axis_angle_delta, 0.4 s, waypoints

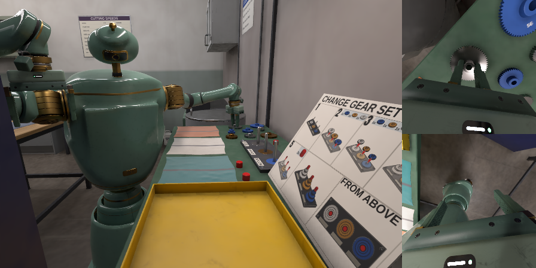R 331 -246 220, 0 0 -100, 0 -100 0, 110. L 53 707 23, 0 10 -99, 100 3 0, 25. Base. Camera 1017 -241 322, -79 56 -26, 58 81 -1

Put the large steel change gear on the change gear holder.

right position: 0.0 0.1 0.0; rotation: -0.99 0.03 -0.14 0.1
left position: 0.1 0.1 1.8; rotation: -0.72 0.69 -0.07 0.5; gripper: 1.4
base: 0.0 0.0 0.0
